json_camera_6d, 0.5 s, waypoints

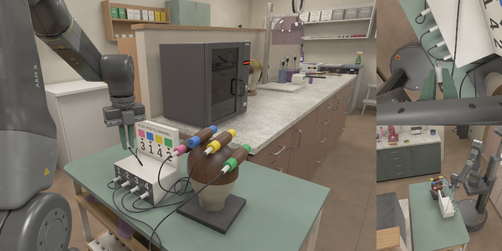R -182 57 709, 1 94 35, 88 -18 45, 10. Base. Camera 1327, -3 -94 -34
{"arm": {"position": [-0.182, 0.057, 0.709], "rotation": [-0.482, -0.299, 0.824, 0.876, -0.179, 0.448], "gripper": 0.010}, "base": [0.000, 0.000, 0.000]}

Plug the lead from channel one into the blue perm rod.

{"arm": {"position": [-0.097, 0.052, 0.649], "rotation": [0.232, -0.349, 0.908, 0.972, 0.057, -0.226], "gripper": 0.000}, "base": [0.000, 0.000, 0.000]}
